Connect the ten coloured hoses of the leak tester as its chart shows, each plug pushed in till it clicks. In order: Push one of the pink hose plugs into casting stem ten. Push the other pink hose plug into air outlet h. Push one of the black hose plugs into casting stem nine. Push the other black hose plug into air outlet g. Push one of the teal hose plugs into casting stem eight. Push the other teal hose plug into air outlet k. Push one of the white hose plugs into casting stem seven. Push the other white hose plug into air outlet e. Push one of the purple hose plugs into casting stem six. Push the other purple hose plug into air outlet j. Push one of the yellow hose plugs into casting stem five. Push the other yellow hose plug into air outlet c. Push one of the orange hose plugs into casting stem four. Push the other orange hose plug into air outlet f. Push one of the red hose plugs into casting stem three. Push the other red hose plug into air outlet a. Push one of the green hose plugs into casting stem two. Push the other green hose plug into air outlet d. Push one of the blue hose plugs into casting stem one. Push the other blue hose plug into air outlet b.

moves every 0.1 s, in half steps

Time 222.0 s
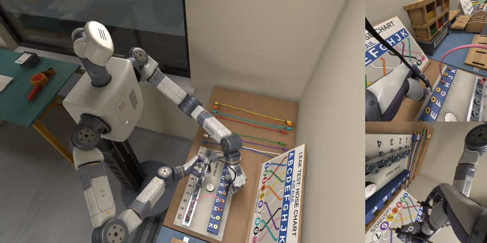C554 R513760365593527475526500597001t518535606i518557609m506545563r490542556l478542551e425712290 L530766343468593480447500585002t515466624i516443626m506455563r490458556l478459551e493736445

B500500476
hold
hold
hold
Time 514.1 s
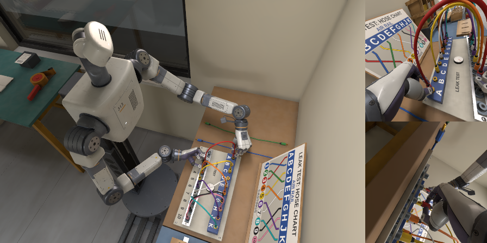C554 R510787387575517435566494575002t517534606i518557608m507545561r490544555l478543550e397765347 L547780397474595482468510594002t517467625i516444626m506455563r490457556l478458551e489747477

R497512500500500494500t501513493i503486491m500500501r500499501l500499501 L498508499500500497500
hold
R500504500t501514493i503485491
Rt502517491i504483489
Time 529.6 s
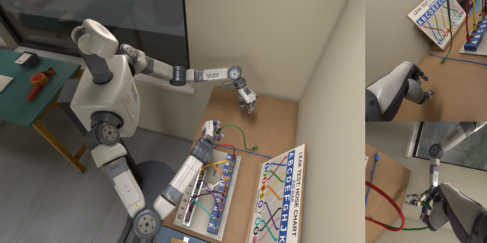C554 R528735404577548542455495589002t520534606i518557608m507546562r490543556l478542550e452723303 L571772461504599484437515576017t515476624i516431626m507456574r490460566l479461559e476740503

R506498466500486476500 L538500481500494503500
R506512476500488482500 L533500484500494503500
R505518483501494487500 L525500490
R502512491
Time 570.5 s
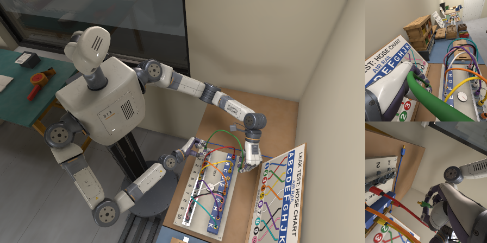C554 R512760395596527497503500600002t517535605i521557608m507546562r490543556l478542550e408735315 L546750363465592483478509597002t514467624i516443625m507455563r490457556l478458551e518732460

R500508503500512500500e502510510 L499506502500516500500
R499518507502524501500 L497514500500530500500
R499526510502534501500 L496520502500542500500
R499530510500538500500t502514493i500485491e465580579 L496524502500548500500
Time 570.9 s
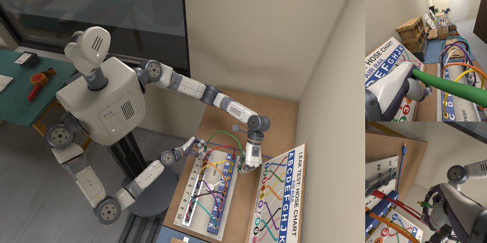C554 R512763396595528484516500599002t517535605i521557608m507546562r490543556l478542550e406742321 L546752363462592490495509599002t514467624i516443625m507455563r490457556l478458551e519731456

R499530510500540500500t503517491i501483489e469574587 L496524505500552500500
R501528508500540500500t503519489i502480487 L495526503500552500500
R501528508500538500500t504522486i504478484 L496524502500550500500
R501526508498536499500t504524484i506477482 L496524502501548498500
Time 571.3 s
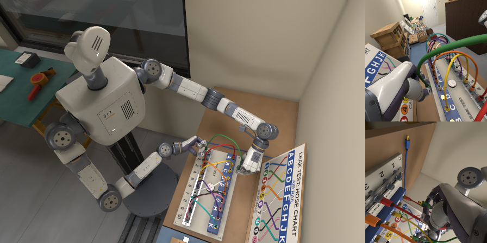C554 R512769396587528460542500591002t517535605i519556608m507546562r490543556l478542550e400755338 L545757364461592503529509595002t514467624i516443625m507455563r490457556l478458551e521728446

R499524507498532499500t504526482i506475480 L496522502501544498500
R499522507500530500500 L492522503501542498500
R500522506500526500500t504524484i506476481 L483528507500534500500
R503526505500524500500t504520488i505479485m500500499r499501499 L471538512500526500500
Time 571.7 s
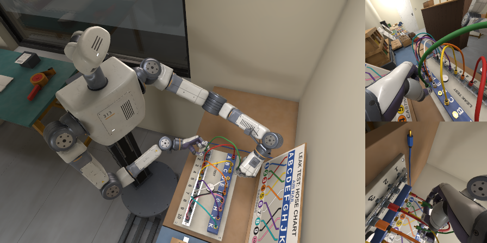C554 R512773397577528443559500581001t516536605i519557608m507546562r490543556l478542550e397761353 L543762365464592514554509584002t514467624i516443625m507455563r490457556l478458551e522724436

R505534504500518500500t503516491i504482488m500500498r499501498l500501499e508504531 L464550514500514500500
R506540502500510500500t503512494i503486492m500500499e517496505 L465552512
R504540498t502512494r500500499e525490484 L476552509
R504536498m500500501l500499501e522488482 L489548504
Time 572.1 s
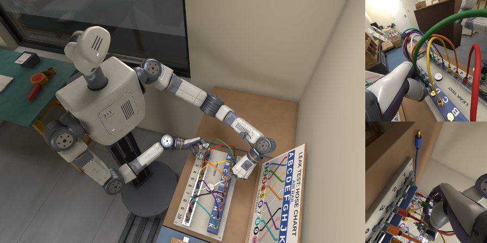C554 R512781397572528437566500575002t517535606i518557608m507546561r490544554l478543549e399761357 L537772368465592516559509580002t514467624i516443625m507455563r490457556l478458551e519730439

R503528497e516492488 L496538499
R503522497e507496498 L497528500
R500514500m500500501r500500501e502500501 L499516502
hold
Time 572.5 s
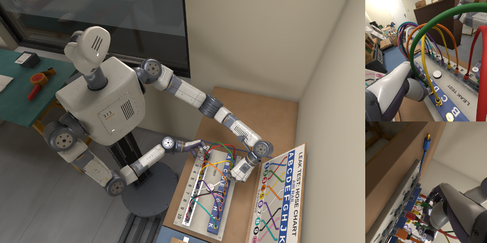C554 R513785397572528437566500575002t517534606i518557608m507546562r490543555l477542550e401760355 L536778368465592516559509580002t514467624i516443625m507455563r490457556l478458551e518731439

hold
hold
hold
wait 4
R503506500498502487500 L497504500499500492500
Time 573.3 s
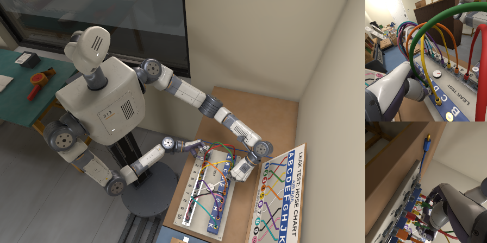C554 R513785397572527437566500575002t517534606i518557608m507546562r490543555l477542551e401760355 L536778368465592516559509580002t514467624i516443625m507455563r490457556l478458551e518731439

R503514500496502478500 L496506499499500483500
R500516503496500480500t502514492i503485490l501500500 L496508502499500483500
R500510503498500487500t502514493i503485491 L497506500
R499512502499500492500t502513494i503486492 L497510500500498494500
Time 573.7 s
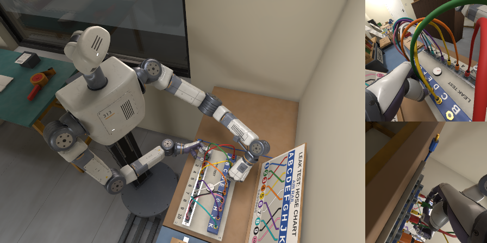C554 R513787397574517436566493575002t517535606i519557608m507546562r490543556l478542551e400761357 L536779368474595515560504580002t514467624i516443625m507455563r490457556l478458551e517733442

R498516499498500493500 L498512499500500494500
R497512500498500496500
hold
Rt503516491i503484489
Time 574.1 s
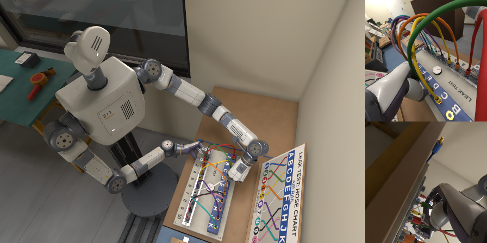C554 R513789397575514435566492575002t516535606i518557609m507546562r490543556l478542551e400761358 L536781368476596515560502580002t514467624i516443625m507455563r490457556l478458551e517734443

Rt504518490i504481487 L498502499
Rt504521487i505479484
Rt505523485i505477482
Rt505524484i505476481 L500500500
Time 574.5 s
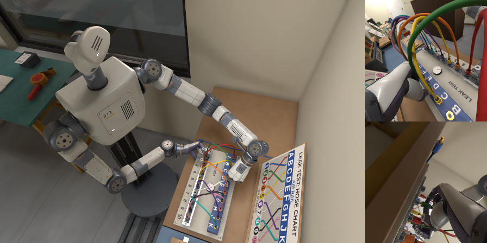C554 R513789397575514435566492575001t516535605i518557608m507546562r490543556l478542551e400761358 L536781368476596515560502580002t514467624i516443625m507455563r490457556l478458551e517734443

Rt505526483i506475480
Ri506475479 Lt503478492i504522491l501500501
L500504500502500501500t505466484i507533482
L501508498t506462481i508537478
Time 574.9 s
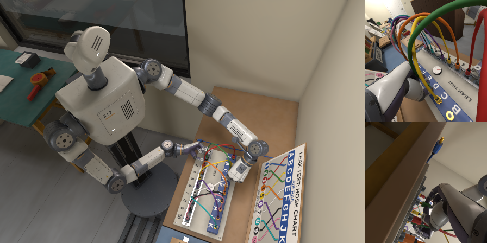C554 R513789397575514435566492575001t516536605i519557608m507546562r490543556l478542551e400761358 L536781368475596516560502580001t514466624i516444625m507455563r490457556l478458551e517734443

Lt506461480i508537477
L500506500t506462480
hold
hold
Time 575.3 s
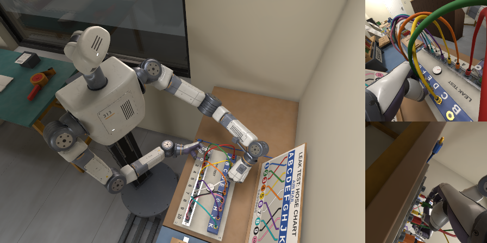C554 R513789397575514435566492575001t516536605i519557608m507546562r490543556l478542551e400761358 L536781368475596516560502580001t514465624i516444625m507455563r490457556l478458551e517734442

R500504497 L500506500
R500510494506500500500 L500510500
R498516490508500499500 L502516501
R496522489 L502522501
R496524486 L503526503
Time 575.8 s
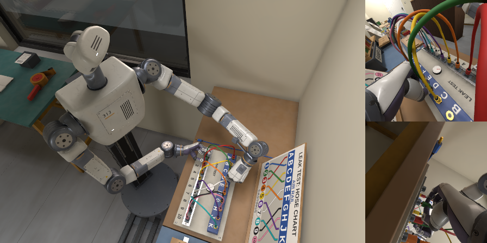C554 R513790397575516436566488575000t515536605i519557608m507546562r490543556l478542551e400761358 L536782368475596515560503580001t514465624i516444625m507455563r490457556l478458551e517734442

R496526486 L503528503
R496528486 L505532504503500500500
R496530486 L503532503
R498530485t508522485i507472477 L502530504
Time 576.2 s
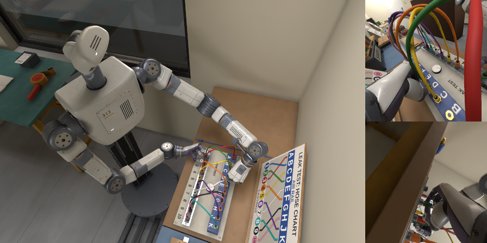C554 R512791396575516436566488574000t514538604i518559609m507546562r490543556l478542551e400761358 L536784368475596515560503580001t515465624i516444625m507455563r490457556l478458551e517734441

R498528485 L503528505
R498524485t508520487 L506528505
R495524485t507521486i507471478 L507528504
R493526486 L507528501
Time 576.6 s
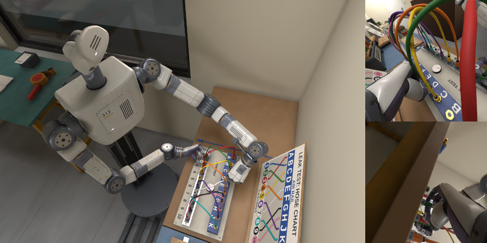C554 R512792396576516436565487575000t514540603i518560609m507546562r490543556l478542551e400761357 L536784368475596515560503580000t515464623i516443626m507455563r490457556l478458551e517734441

R495526490 L503526500
R497524495
R500524494 L500522500
R502520491 L500518500
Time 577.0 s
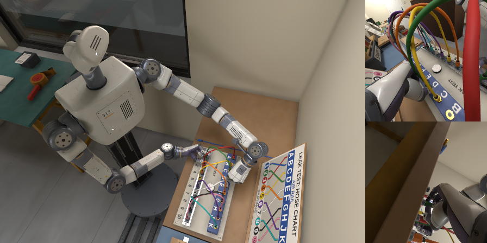C554 R512793396575516436566488574000t513540603i518561609m507546562r490543556l478542551e400761358 L536784368476596516560502580000t515465623i516443626m507455563r490457556l478458551e517734441

R502512494 L500514500
R501504498 L500510500
R503502500
hold
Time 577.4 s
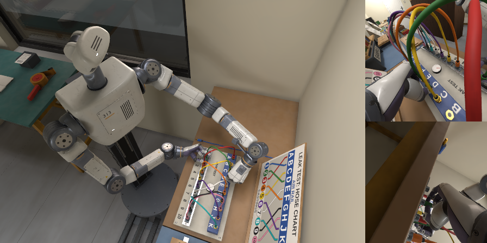C554 R512792396575517436566488574000t514539604i518560609m507546562r490543556l478542551e400761358 L536784368475596516560502580001t515465623i516443626m507455563r490457556l478458551e517734441

hold
hold
R501502498t503512493i503483491 L500506500t503480493i504521491
R501500498t499500500i500499500 L501500498t501500500i500501500
Rt500498500i499502500 L501500498t500502500i500498500
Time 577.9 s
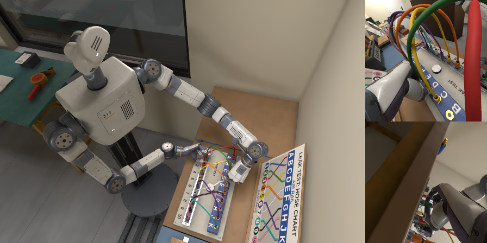C554 R513792396575517436566489575000t514538604i519560610m507546562r490543556l478542551e400761358 L536784368475596516560502580002t515466624i516442626m507455563r490457556l478458551e517734441

Rt500496501i499504500 Lt500504500i500496500
Rt501491501i499508498m500499503r500499502l500499501 Lt500505500i500493499m500500502r500501502l500501502
R498500499t502489502m500498507r500496504l501497503 L503498497t500506500i499493499m500500504r500503504l500502504
R488496511t503493502i500504499m500498507r500499505l500499504 L516488490t500502501i499495500m500501504r500501503l500501503
